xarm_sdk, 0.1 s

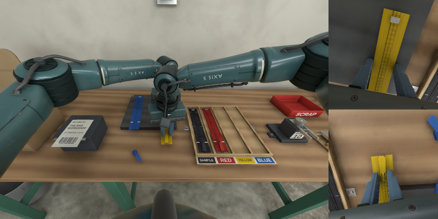R 421 -9 837, 0 0 -100, -15 99 0, 16. L 529 -6 830, 1 1 -100, 1 -100 -1, 41. Base. Head 0 39. Camera 115 0 1192, 78 0 -63, 0 -100 0
right.set_servo_cartesian([420.6, -9.2, 837.4, -179.8, 0.0, -171.4])
right.set_gripper_position(125)
left.set_servo_cartesian([528.5, -5.8, 830.3, -179.5, -0.3, 0.7])
left.set_gripper_position(314)
base.move(0.0, 0.0, 0.0)
head.move(-0.1, 39.0)

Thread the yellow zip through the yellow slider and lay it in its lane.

right.set_servo_cartesian([420.7, -9.2, 837.4, -179.6, 0.0, -171.4])
right.set_gripper_position(86)
left.set_servo_cartesian([527.5, -6.8, 829.3, -179.6, -0.2, 0.2])
left.set_gripper_position(419)
base.move(0.0, 0.1, 0.0)
head.move(0.0, 38.9)
